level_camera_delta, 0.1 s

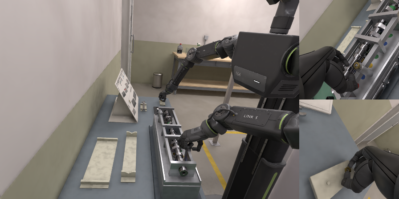R 156 596 1364, 0 100 0, -54 0 84, 3, tips 15 27 90, 16 49 91, 5 36 59, -8 33 53, -18 33 48. L 187 430 536, 0 100 0, 96 0 -29, 12, tips 14 -22 91, 14 -57 91, 5 -36 62, -8 -34 56, -18 -33 50. Base. Camera 1454, 3 40 92, 100 -8 0

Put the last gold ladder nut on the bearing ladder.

R500496500500500500497t501503499i500497499m500500497r500500498l501500498 L500500500500500500499t500500500i500500500m500500500r500500500l500500500 B500500500
